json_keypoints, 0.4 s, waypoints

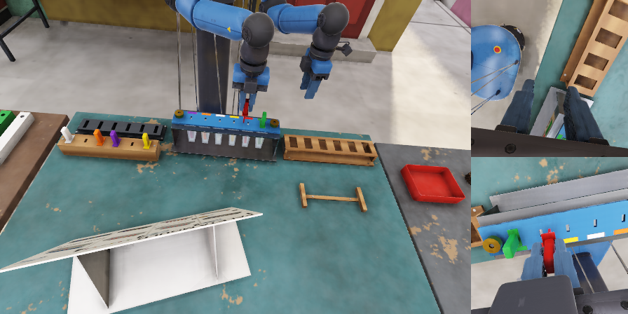R 472 142 187, 0 -1 -100, -3 -100 1, 15. L 376 341 189, 0 0 -100, 99 16 0, 38. Base. Camera 1072 85 692, -62 5 -78, -3 100 8
{"right": {"points": [471.9, 143.1, 307.0, 472.5, 159.6, 186.9, 471.4, 124.5, 187.2]}, "left": {"points": [376.4, 340.5, 309.0, 404.7, 345.3, 188.9, 347.5, 336.0, 189.0]}, "base": [0.0, 0.0, 0.000]}

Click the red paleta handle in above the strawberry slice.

{"right": {"points": [470.2, 156.8, 305.7, 470.8, 169.5, 185.7, 470.0, 143.3, 185.7]}, "left": {"points": [376.2, 340.0, 309.1, 404.6, 344.9, 189.1, 347.4, 335.6, 189.1]}, "base": [0.0, -0.1, 0.000]}
